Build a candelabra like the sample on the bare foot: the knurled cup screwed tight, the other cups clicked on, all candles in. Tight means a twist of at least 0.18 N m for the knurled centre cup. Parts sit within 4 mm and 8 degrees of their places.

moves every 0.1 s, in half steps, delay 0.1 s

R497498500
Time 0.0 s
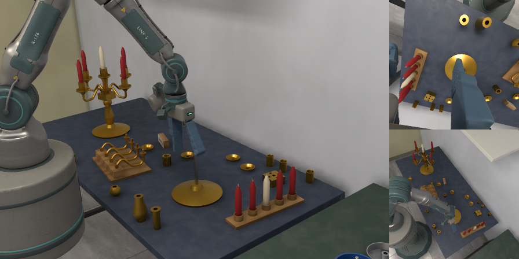C523 R481650571499600500436500577090e418514563

E510510
E532534
E559562
E576580
E572576
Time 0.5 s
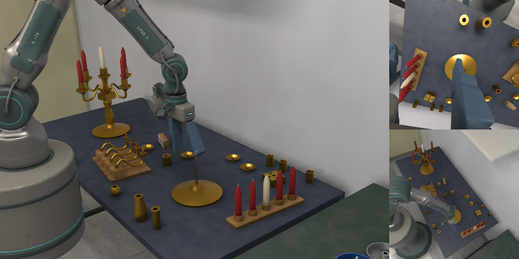C523 R481650571499600500436499577090e419514563

E550552
hold
hold
hold
hold
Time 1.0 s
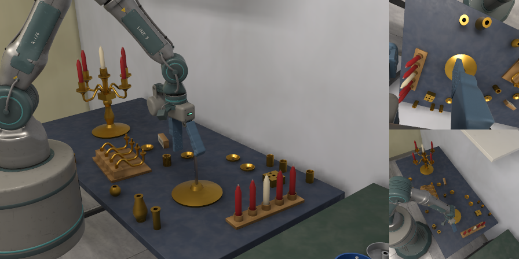C523 R481650571499600500436499577090e419514563

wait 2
R497498500
R497506500e502510501
R497520500e502524501
R497536500e502540501
R497546500e504548501
R497554500e509552502
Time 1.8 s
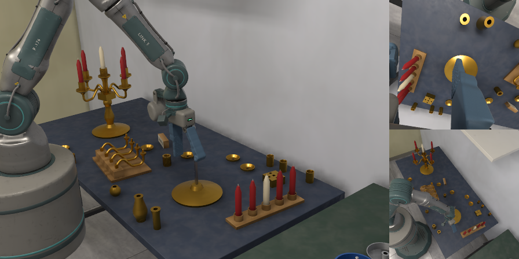C523 R481656571499600500436499577090e419518563

R497552500e509550502
R497546500e504546501
R497538500e500544500
R497540500e500544500
R497542500e502546501
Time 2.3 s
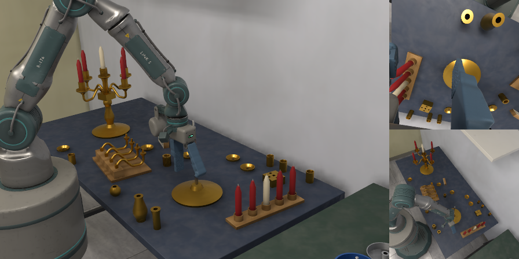C523 R481669571499600500436499577090e420530563

R497542500e502546501
R497540500e500546500
R497534500e497544500
R497524500e494536500
R498510499
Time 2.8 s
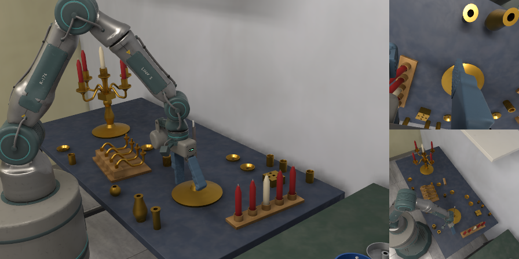C523 R481679571499600500436499577090e419542563

hold
hold
hold
hold
R477498496503492497500
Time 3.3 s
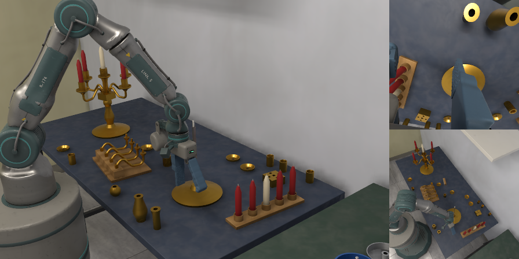C523 R481680571499600500436499577090e419544563

R460498492506482492500
R448496486512472489500
R449496487517466488500
R452496487517462489500
R454496489518462490500
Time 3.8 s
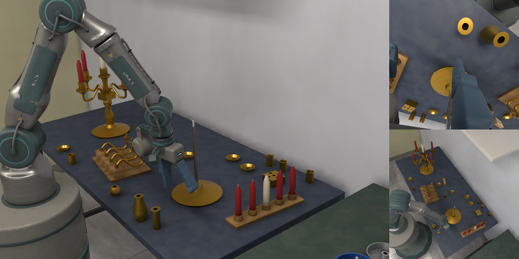C523 R471680568506599510421498561090e411540560

R455494488519462492500
R453494489519460493460
R449492486521456493460
R445492485524452496460
R439490484528448496464
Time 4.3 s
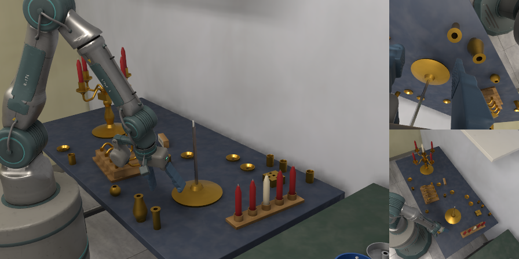C523 R459679565506595530404496529071e405537553

R436490484529448499500
R439494486525454502500
R445500492520460504500
R458510500514470504500
R469518508510480503500
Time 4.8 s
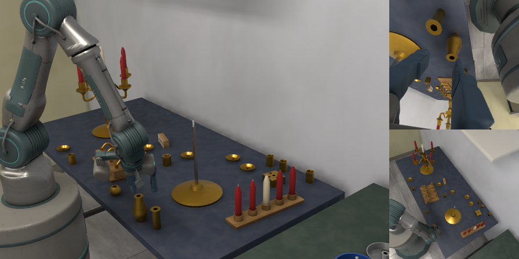C523 R446677562492587549400495492046e407539545

R483514508506490503500
hold
hold
hold
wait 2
R496496499
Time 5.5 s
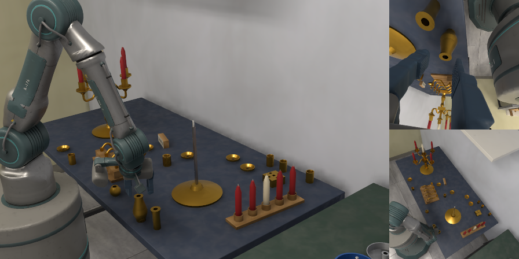C523 R443680563485584552402494482046e411541543

hold
hold
hold
R496514512
R495532523
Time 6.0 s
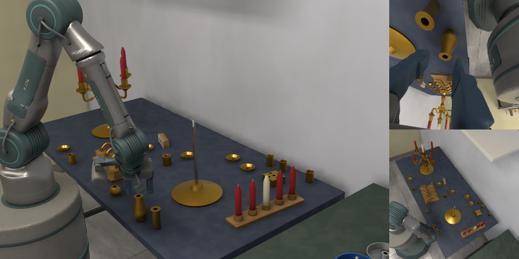C523 R443680563485584552402494483046e411541543

R493544531
R494542529
R495534523
R498524516498500498500
R501512508
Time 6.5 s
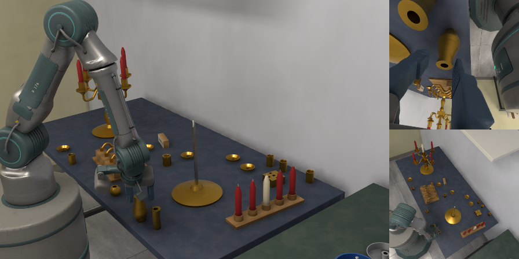C523 R442690570485584552402493482046e420546544

R499504504
hold
hold
R498498500500500500460
R498498500500500500460
R498498500500500500460
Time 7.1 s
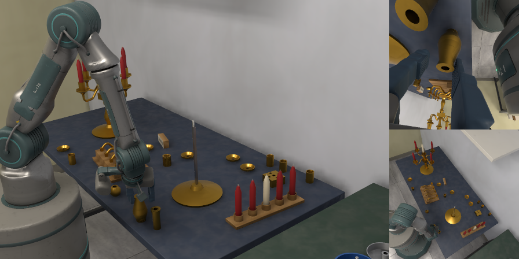C523 R442692570486585551402494482045e422547544

R498496502500500500470
hold
hold
hold
R498486500
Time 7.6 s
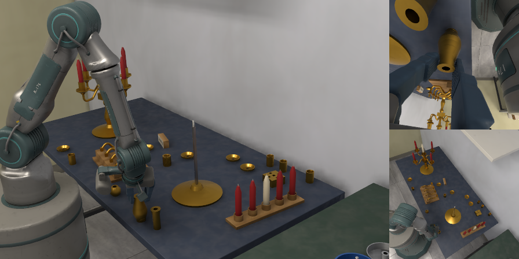C523 R442691571485585551402493482029e422547544

R498474500
R498466500
R498466498
R498474498
hold
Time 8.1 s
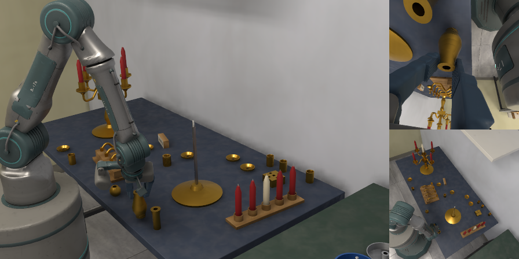C523 R442687571485585551402493482028e417543545

hold
hold
R501470506500500498500
R505444519
R518426545
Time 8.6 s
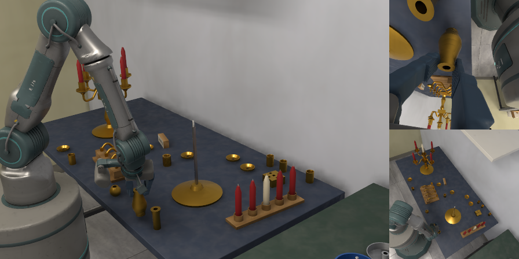C523 R442684571485585551402493482028e414542546

R528424571
R539420591
R540416595
R537418590
R533422580
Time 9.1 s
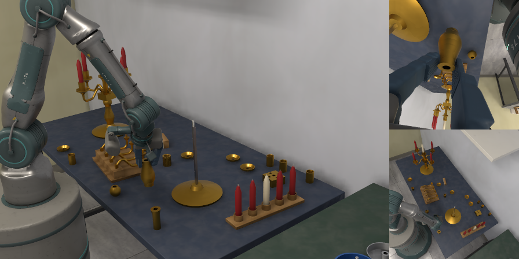C523 R450666589485585550402493482028e401535557

R526432567
R523444552
R512466530
hold
hold
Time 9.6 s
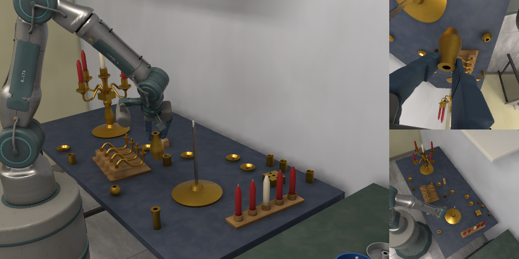C523 R456651604485585551402494482028e395533561

hold
B500499500
B499491500
B498476500
B497460500
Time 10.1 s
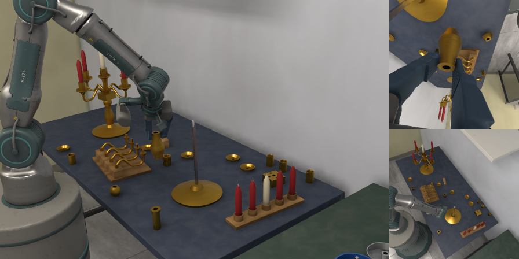C523 R457651604485585551402494482028e396533560

B497449500
B497444500
B497446500
R498494500 B497454500
B498468500
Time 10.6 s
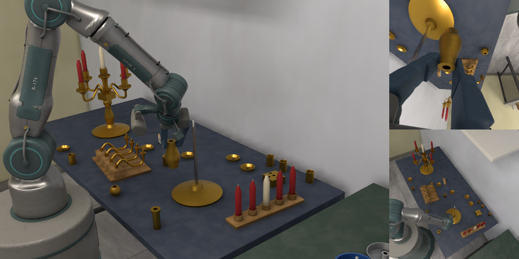C523 R472651583485585551402494482028e410533541

R495494503500500498500
hold
hold
hold
hold
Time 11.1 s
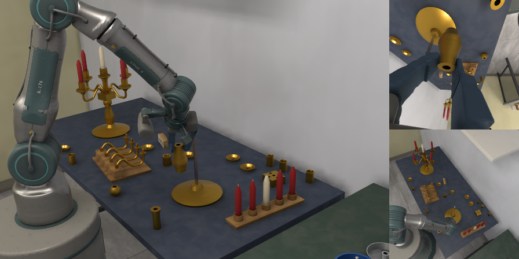C523 R476651578486585551402494482028e415533534

hold
hold
hold
R501470508500498500500
R507444521500496500500
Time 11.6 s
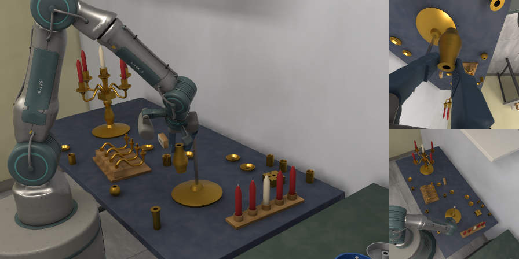C523 R477651577486585551402494482028e415533534

R513412536500490498500
R517398547500486500500
R522388559502482500500
R528390571502480500500
R532400580502480500500
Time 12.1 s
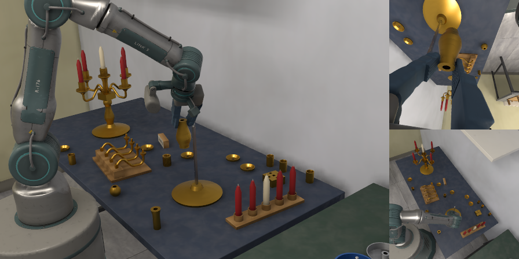C523 R480631587480585549404493473028e411532536

R532416584502482501500
R529444579504486501500
R526468571504490501500
R518498548503494499500
R509516527503496499500
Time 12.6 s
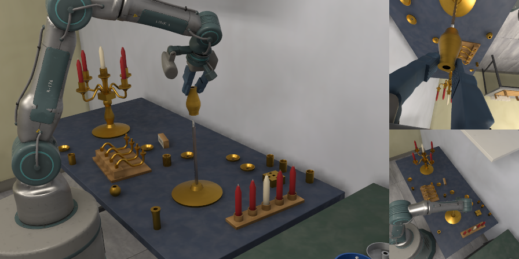C523 R489614607471584546409491459028e421536544

R501516509
hold
hold
hold
hold
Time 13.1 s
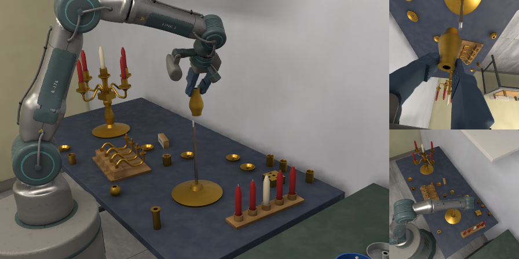C523 R490617610471584546410492457028e424538546

R488500486
R478506475
R479516478
R488526488
R497530497
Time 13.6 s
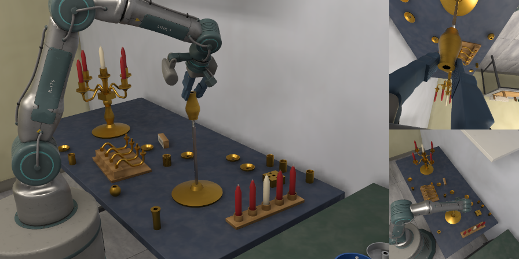C523 R487620607471584546410492457028e421536544

R499526497
R499512497
hold
R496494498
hold
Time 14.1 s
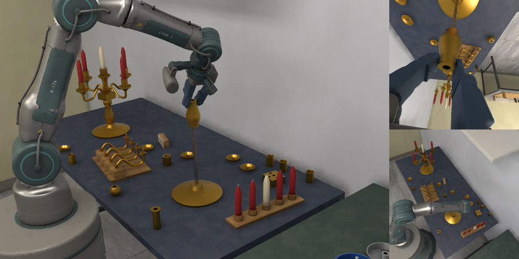C523 R487626607471584546410492457028e423537544

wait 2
R498498499
R498502499
R498506499
R498506499
R498506499
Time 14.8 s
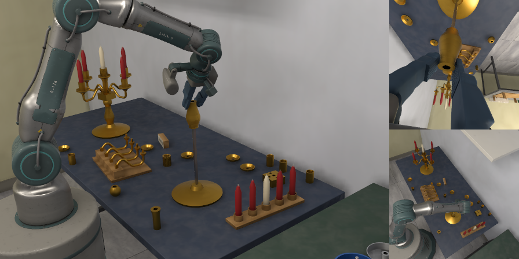C523 R487627607471584546410492457028e423537545

R498506499
hold
hold
R496494498
hold
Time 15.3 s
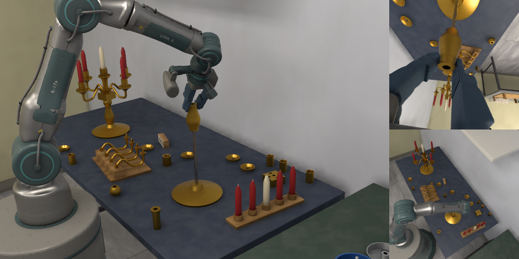C523 R487629607471584546410492457028e424538545

hold
hold
R498520499
R498548499
R498570499
R498576499
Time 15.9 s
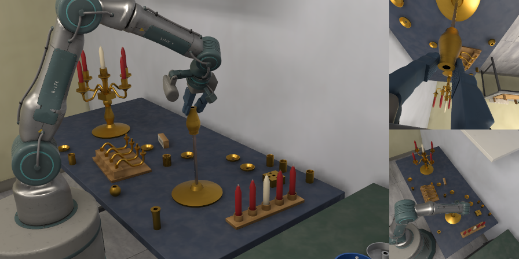C523 R487632607471584546410492457028e426538546

R498580499
R496580498
R496580498
R498582499
R498580499
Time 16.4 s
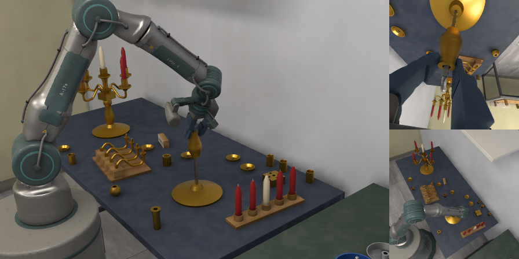C523 R487655607471584547410492457028e435543549

R498578499
R497574501
R497568501
R498550499
R498532499
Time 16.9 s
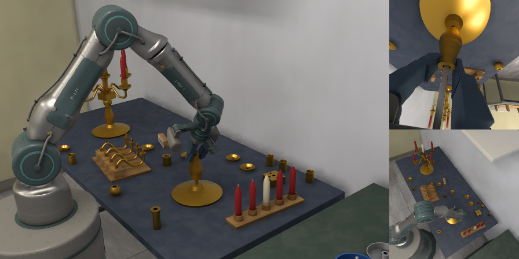C523 R487676607471584547410492457028e446552553

R498512499
hold
hold
R498494499500500500500
hold
hold
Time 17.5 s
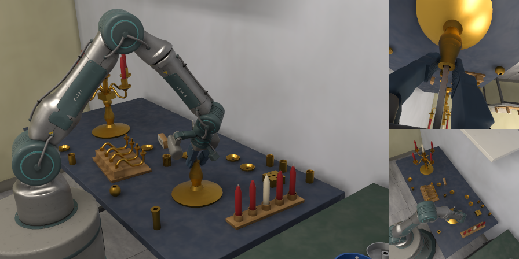C523 R487681607471584546410492457028e448554554

hold
R497498501500500500513
hold
hold
R498498499
hold
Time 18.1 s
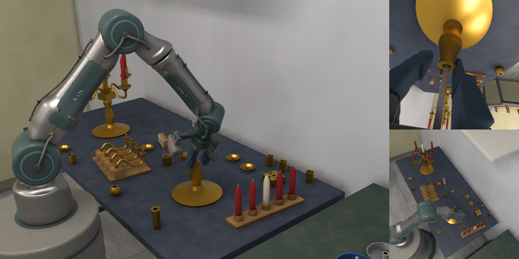C523 R487681607470583546410492457041e448554554

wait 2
R504492484
R511486470
R516480461
R518476462
R519472465
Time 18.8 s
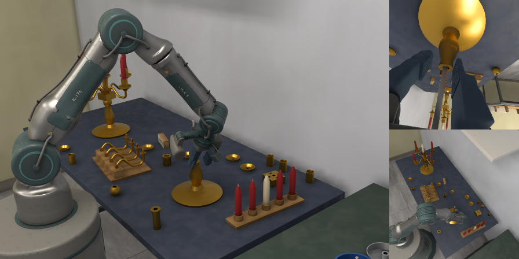C523 R490678601471583547410492457041e448553551

R512468466498500499500
R482468460
R448472454
R414494451
R397520457500494500500
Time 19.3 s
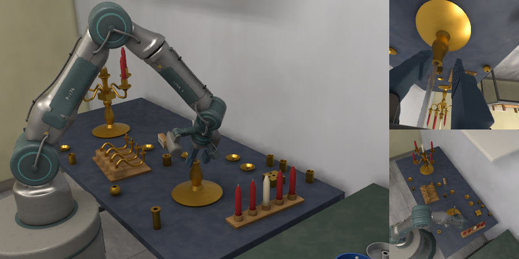C523 R488672592471584546410492458041e443548545

R386538467502476501500
R380542481504456502515
R380540498504440502500
R382536512503434502500
R389530528505430504500
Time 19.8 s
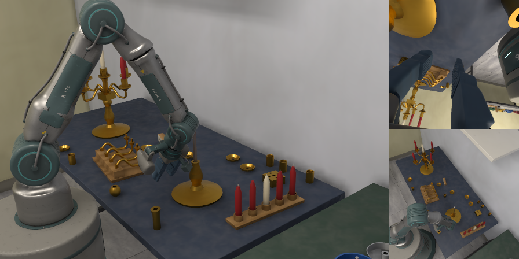C523 R457681585458582537428494431047e439545545

R397526541504432504500
R408524554505434504500
R418524558505440504500
R432524554504450505500
R445526545503462503500
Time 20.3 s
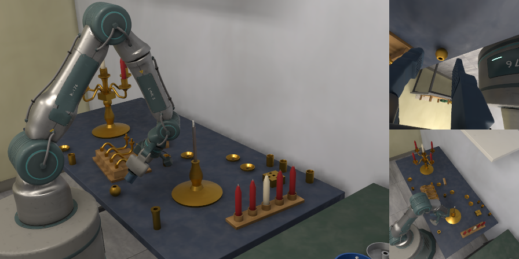C523 R433688597441580510477496403056e438550564

R458526530503478503500
R470526517502490502500
R485514506
R494504501
hold
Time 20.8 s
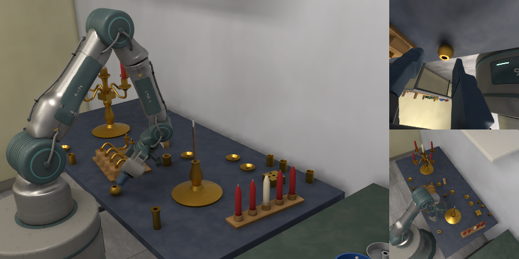C523 R425694603438579502492496400056e437555576

R500498498500500500500
hold
hold
R484516500
R470534499
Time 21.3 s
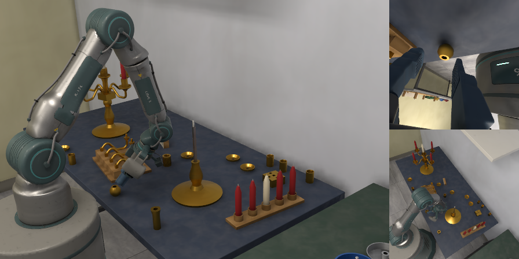C523 R425694602438579502492497400056e437555576

R458546500
R460546502
R466540504
R477528506
R488512505
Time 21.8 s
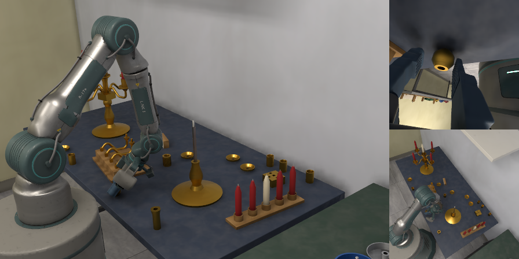C523 R416705603438579502492496400056e439562584

hold
R500498500
R500498500500500500460
R498498498500500500460
R498498498500500500460
R500498498502500500462
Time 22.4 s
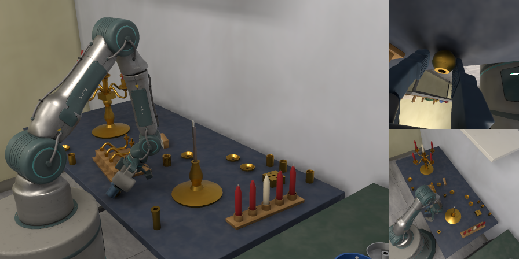C523 R415707604438579502492496400038e439563585

hold
R500498498500500500500
hold
hold
hold
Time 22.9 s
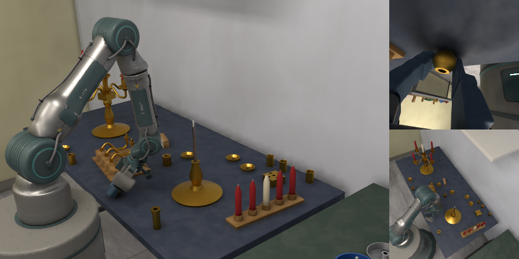C523 R415706604438579503492497400037e439563585

hold
hold
R500500496
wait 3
R498486498
R498474498
R498466498
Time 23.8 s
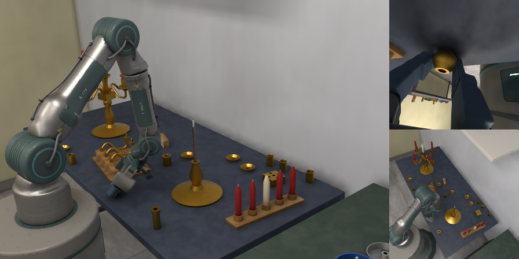C523 R415706604438579503492497400037e439563585

R500468498
R500478498
hold
hold
hold
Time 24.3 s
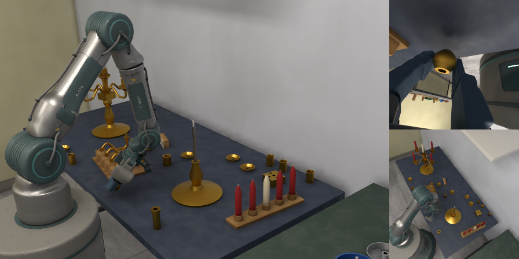C523 R415700604438579502492497400037e436558582

hold
R504472500
R510444499
R522412498502504500500
R532396497502506500500
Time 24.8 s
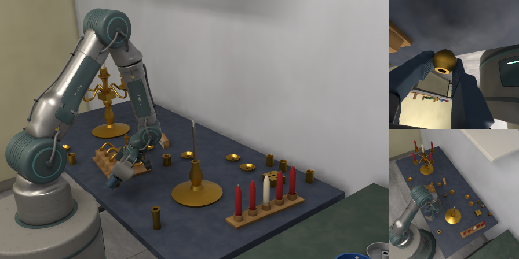C523 R416695604439579502492497400037e433555579

R546386497502508500500
R554384497500508500500
R564386498500510502500
R571388499502510502500
R579394499502510502500
